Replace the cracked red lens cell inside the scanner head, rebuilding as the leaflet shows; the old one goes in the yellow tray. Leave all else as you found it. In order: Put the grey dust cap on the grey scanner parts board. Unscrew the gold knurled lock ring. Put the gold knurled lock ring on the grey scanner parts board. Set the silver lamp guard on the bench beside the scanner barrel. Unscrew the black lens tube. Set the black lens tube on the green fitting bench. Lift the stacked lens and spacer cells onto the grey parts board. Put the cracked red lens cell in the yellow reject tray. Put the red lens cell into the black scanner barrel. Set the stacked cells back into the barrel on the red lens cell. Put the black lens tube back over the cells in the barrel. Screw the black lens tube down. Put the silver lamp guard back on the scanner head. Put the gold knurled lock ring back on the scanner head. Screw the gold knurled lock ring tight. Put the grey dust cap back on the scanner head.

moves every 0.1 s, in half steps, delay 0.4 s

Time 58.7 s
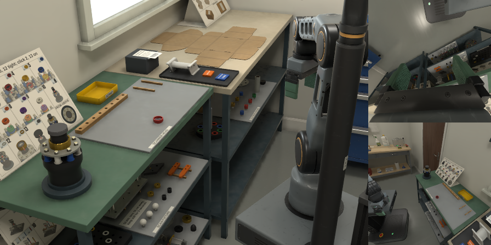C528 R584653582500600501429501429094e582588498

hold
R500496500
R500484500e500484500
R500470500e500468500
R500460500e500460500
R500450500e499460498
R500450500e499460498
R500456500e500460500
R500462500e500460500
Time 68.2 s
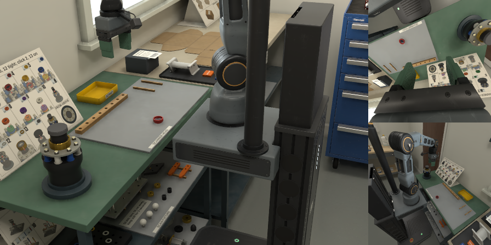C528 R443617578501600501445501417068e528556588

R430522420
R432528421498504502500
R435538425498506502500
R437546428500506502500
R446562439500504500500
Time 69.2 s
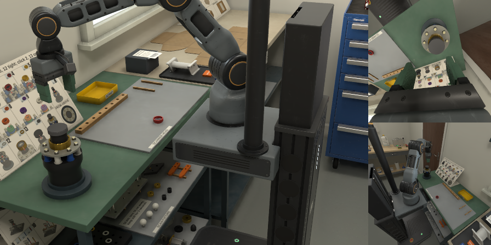C528 R409634537501600500437501422068e487572570

hold
hold
R498530498500500502500
R498556498
R498552498
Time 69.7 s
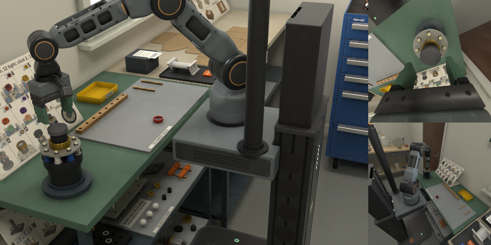C528 R407645535500600500436500423068e482576567

R500530500
R502512500
hold
R500500500
R500500500500500500471
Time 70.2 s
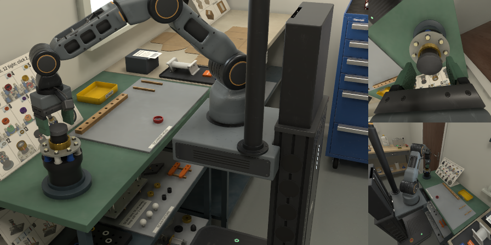C528 R406655534499600500436500423068e481578566

hold
hold
hold
hold
hold
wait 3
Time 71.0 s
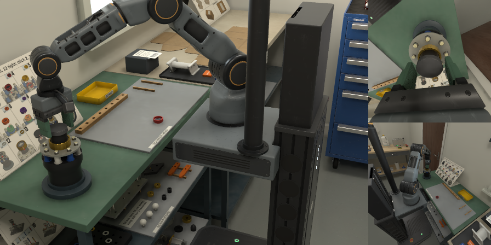C528 R406656534499600500436499423059e480579566

hold
R500482500
R500464500
R500454502
R501456504500502500500
R505448513500510500500
R513438526500518500500
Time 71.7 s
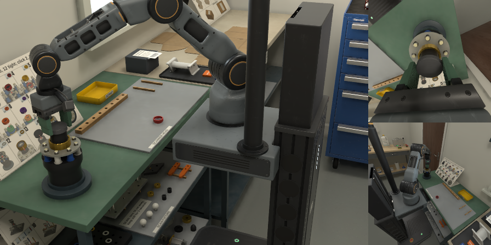C528 R406653534499600500436499423053e481578566

R524446552500524500500
R533462577500528500500
R540480592500532500500
R543496596502536498500
R542508594502538498500
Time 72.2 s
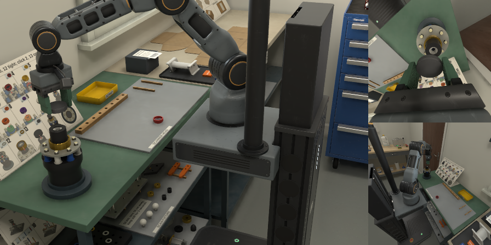C528 R408639539499600500429499429053e485574569

R542516592502538500500
R539520588500536500500
R537522587500536498500
R536524583500536498500
R536526581502536500500
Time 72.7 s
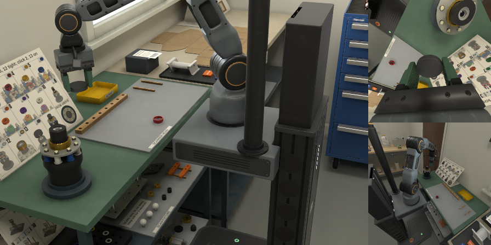C528 R419636564499600500410499456053e498564580

R535528579502538500500
R533530577502538500500
R533532577500536500500
R535534575500536500500
R533536575502536500500
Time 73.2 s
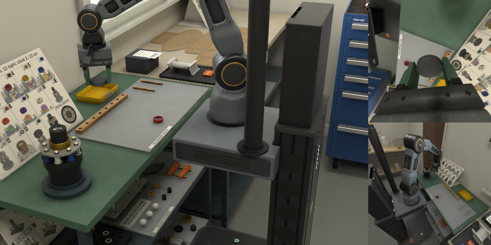C528 R429643587499600500401499489053e507560587

R533538575502536500500
R532540573500536500500
R532542573500536500500
R532546573502536498500
R533550575502536498500
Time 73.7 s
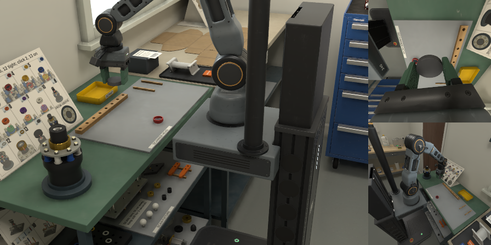C528 R438652608499600500403499525053e510559592

R533556575500536500500
R530560574500536500500
R530566572502536500500
R530572570502536500500
R526582562502534500500
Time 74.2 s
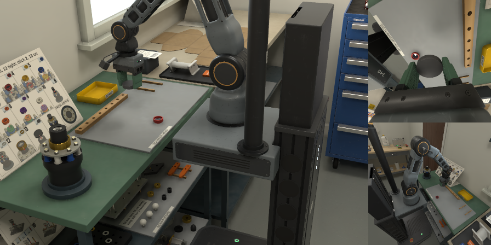C528 R447665629500600499418500557053e506561599

R520588553502530500500
R512584532502522500500
R507574515502514500500
R501554504
R498532500500502502500
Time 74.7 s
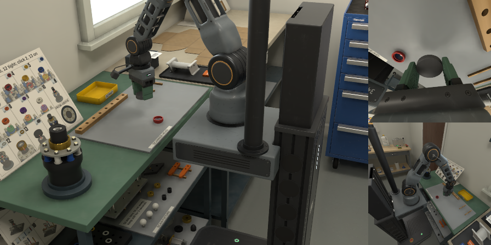C528 R455686648500600499441501581053e497568614

hold
R500510500
hold
hold
R500508500
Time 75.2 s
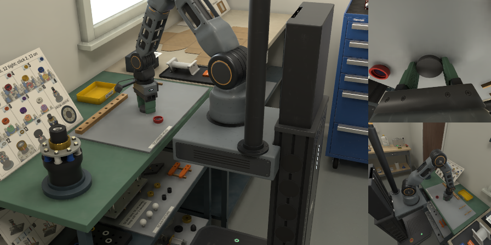C528 R456699651500600500449500586053e490577623

R500504500500500500519
hold
hold
hold
hold
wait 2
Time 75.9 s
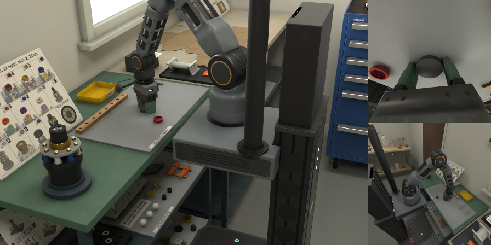C528 R456700651500600500449500586062e490577623

hold
R500482500
R497460496
R493434485500498500500
R488414472500496500496
R482410457500496500500
R475418442500494500500
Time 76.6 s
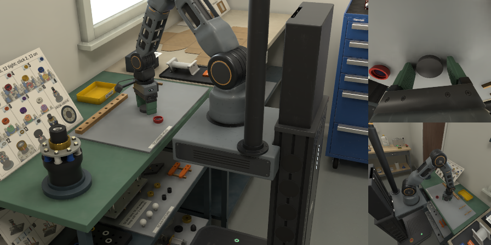C528 R456698651500600500449500586072e490576622

R469426433500494498500
R468430427500494498500
R465436421498494500500
R464440417498494500500
R461444416498494500500
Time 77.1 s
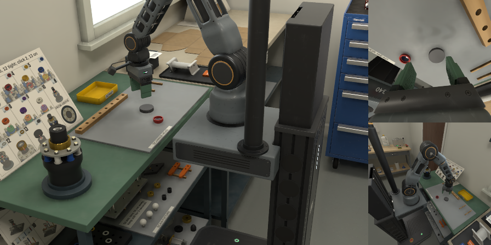C528 R452677641499600500446499584068e501565609

R461448416500494500500
R461450414500494500500
R459452412498494500500
R458456410498494500500
R460458408498492500500
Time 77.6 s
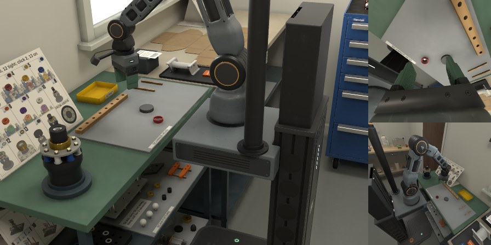C528 R443659620499600500441499581068e508560596

R460462406498492500500
R458464406500494500500
R458468406500494500500
R457470404498494500500
R457474404498494500500
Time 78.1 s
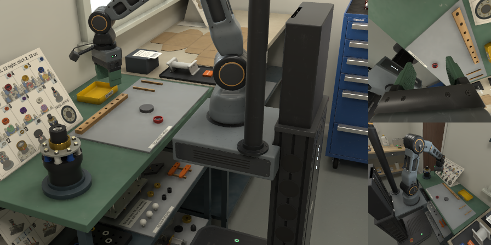C528 R433646595499600500436499577068e509559590

R455480403500494500500
R455486403500494500500
R457492402498494500500
R457502402498494500500
R458516406498494500500
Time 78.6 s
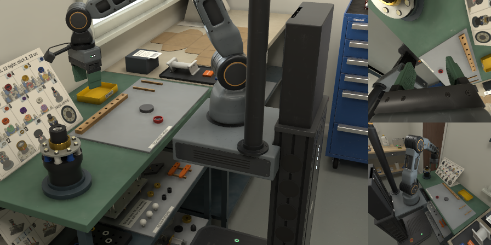C528 R422637569499600500432499573068e502562583

R465538421500494500500
R475556442
R486566468
R494566489498498502500
R500542500
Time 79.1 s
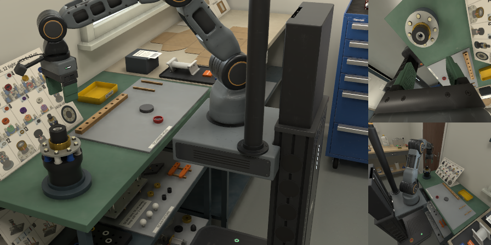C528 R410636543499600500428499569068e488571572

hold
hold
hold
R500510500
R500524500
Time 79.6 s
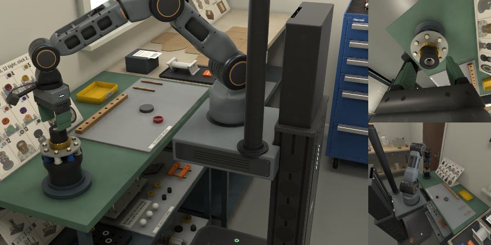C528 R406651534499600500426499567068e482577567

R498548500
R498566502
R500552502
R500528500
R502510500
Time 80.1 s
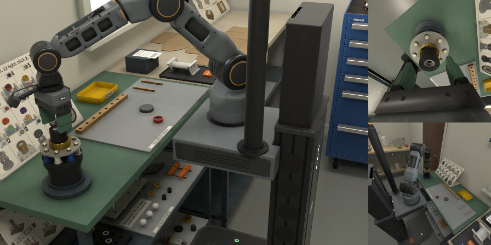C528 R406653534498600500426499567068e481578566

hold
hold
R500500500500500500477
hold
hold
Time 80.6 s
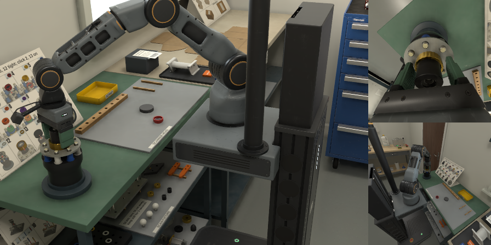C528 R406664534499600500426499567068e478581565

hold
R498498502
hold
hold
hold
R498498502500486500500
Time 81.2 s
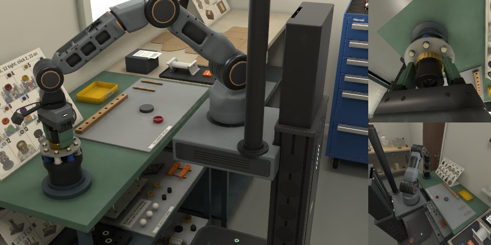C528 R406664534499600500426499567059e478581565

R498498502500464500500
R498498502500432500500
R498498502500404500500
R498498502500392500500
R498498502500390500500
R498498502500390500500
R498498502502388500500
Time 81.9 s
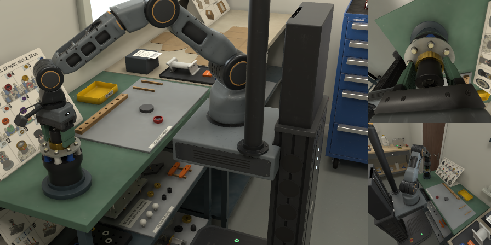C528 R406664534499600500410499545059e478581565

R498498502502388500500
R498498502500390500500
R498498502500390500500
R498498502502390500500
R498498502502390500500
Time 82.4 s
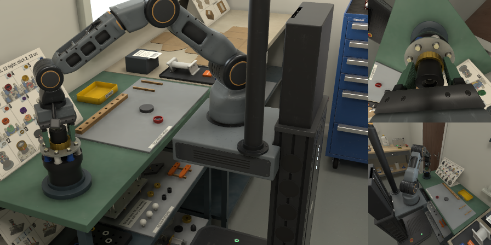C528 R406664534499600500416499446059e478581565

R498498502502388500500
R498498502502388500500
R498498502502390502500
R498498502500390502500
R498498502502388502500
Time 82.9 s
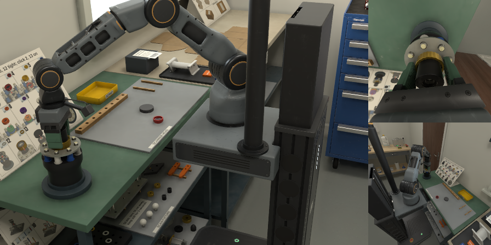C528 R406664534499600500504500400059e478581565

R498498502502388502500
R498498502500390502500
R498498502500390502500
R498498502500390502500
R498498502500390502500
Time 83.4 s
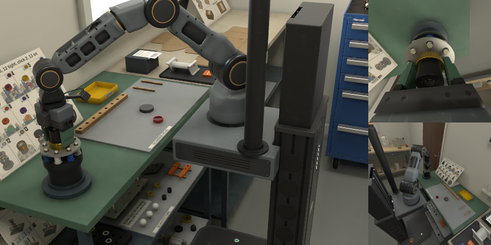C528 R406664534499600500589501454059e478581565

R498498502500390502500
R498498502500388502500
R498498502500388502500
R498498502500390502500
R498498502500398502510
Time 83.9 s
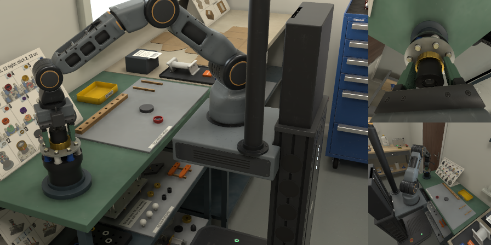C528 R406664534499600500585501553059e478581565

R498498502500436500509
R498498502500476500500
hold
hold
hold
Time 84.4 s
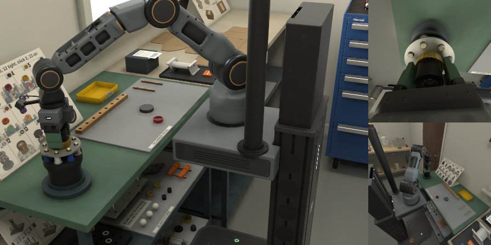C528 R406664534499600500498500600059e478581565

R500500500500508500500
R500500500500546500500
R500500500500586500500
R500500500500604500500
R500500500500608502500
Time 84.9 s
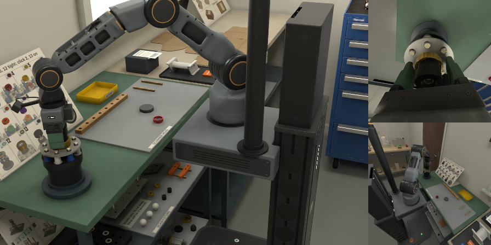C528 R406664535499600500488500599068e478581565

R500500500500608502500
R500500500498608500500
R500500500498608500500
R500500500500608500500
R500500500500608500500
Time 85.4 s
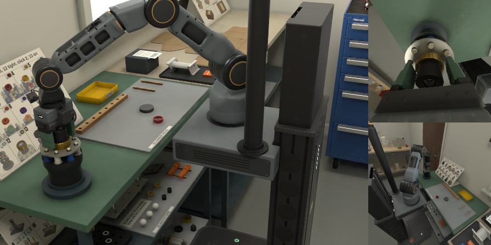C528 R406664534499600500559500581068e478581565

R500500500500608500500
R500500502500608500500
R500500500500608500500
R500500500500608500500
R500500500498606500500
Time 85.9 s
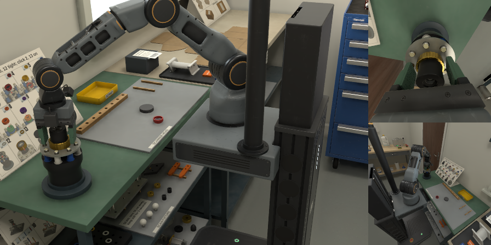C528 R406664534498600500600502491068e478581565

R500500500498606500500
R500498500500608500500
R500498500500608500500
R500500500500608500500
R500500502500608500500
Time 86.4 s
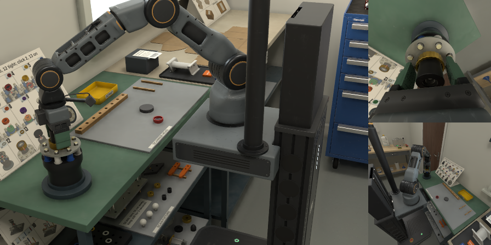C528 R406664534499600500543501410068e478581565

R500500500500608500500
R502500500498608500500
R502500500498608500500
R500500502500608500500
R498500500500608500500
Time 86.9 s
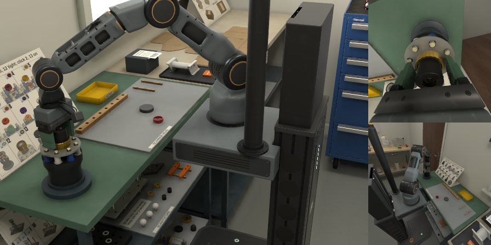C528 R406664534499600500445500417068e478581565

R500500500500608500500
R500500500500606500500
R500500500500606500500
R500500500500600500500
R500500500500562500500
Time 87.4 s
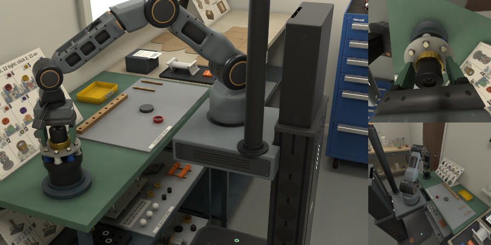C528 R406664534499600500400499504068e478581565

R500498500500522500500
hold
R500500500500500502477
hold
R502500500500498500500
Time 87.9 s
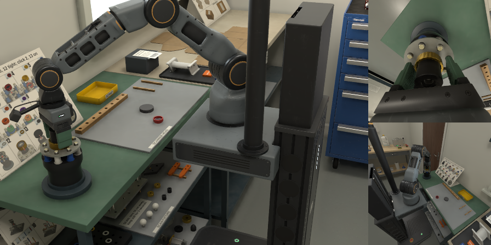C528 R406664534499600500440500580068e478581565

hold
hold
R498500502
hold
hold
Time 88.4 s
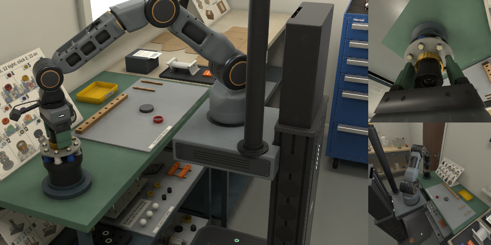C528 R406664534498600500441499581065e478581565

R498500502500454500500
R498500502500408500500
R498500502500392500500
R498500502500390500500
R498500502502390500500
R498500502502390500500
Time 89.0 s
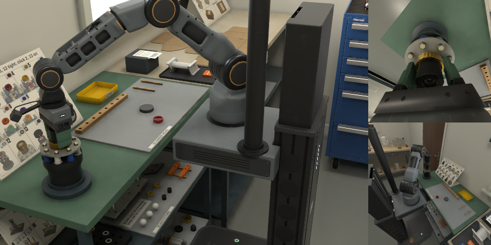C528 R406664534499600500430499571058e478581565

R498500502500390500500
R498500502500390500500
R498500502500388500500
R498500502500388500500
R498500502500390500500
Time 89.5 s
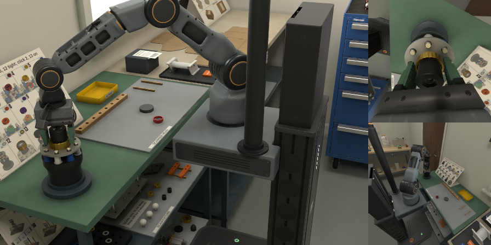C528 R406664534499600500403499477058e478581565

R498500502500390500500
R498500502500390500500
R498500502500390500500
R498500502500390500500
R498500502500390500500
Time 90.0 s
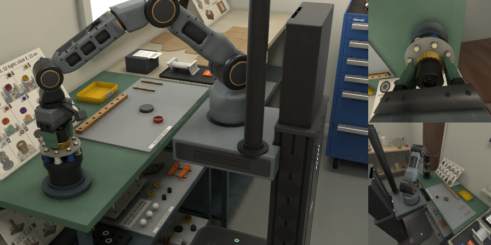C528 R406664534499600500471499404058e478581565

R498500502500388502500
R498500502500388502500
R498500502502390500500
R498500502502390502500
R498500502500390502500
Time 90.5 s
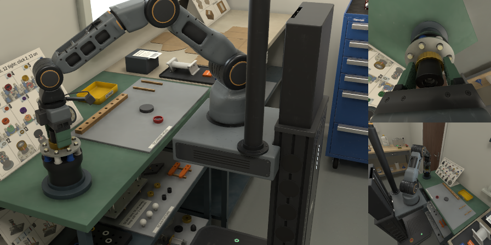C528 R406664534499600500568500427058e478581565

R498500502500390502500
R498500502500390502500
R498500502500390502500
R498500502500390502500
R498500502500390502500
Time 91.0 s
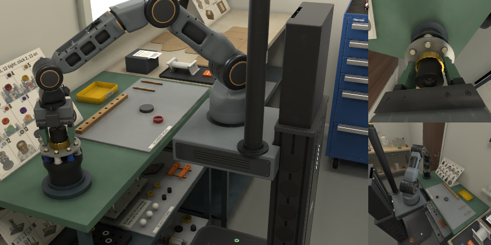C528 R406664534499600500597501522058e478581565

R498500502500390500500
R498500502500398500510
R498500502500436500500
hold
R498500502500496500500
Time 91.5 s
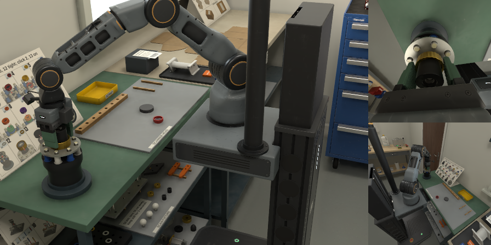C528 R406664534499600500530500595058e478581565

hold
hold
R500500500500508500500
R500500500500546500500
R500500500500588500500
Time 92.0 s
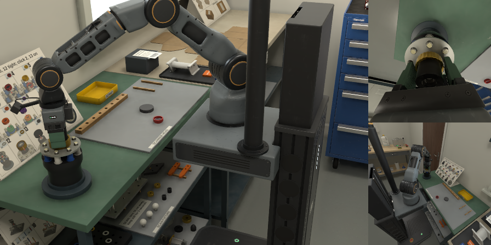C528 R406664534499600500481500598065e478581565

R502500500500606502500
R500500500500610502500
R500498500500610500500
R500498500498608500500
R500500500498608500500
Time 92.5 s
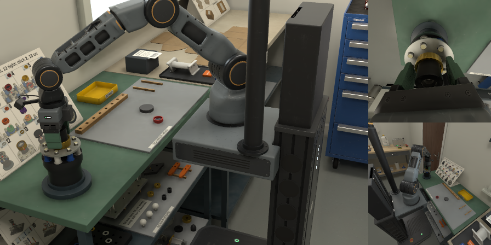C528 R406664535499600500515500599068e478581565

R500500500500610500500
R500500500500610500500
R500500500500608500500
R500500500500608500500
R500500500500610500500
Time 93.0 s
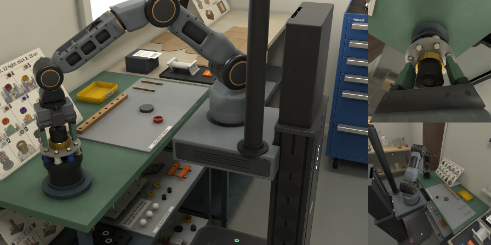C528 R406664534498600500593502537068e478581565

R500500500500610500500
R500500502498608500500
R500500502498608500500
R500500500500610500500
R500500500500610500500
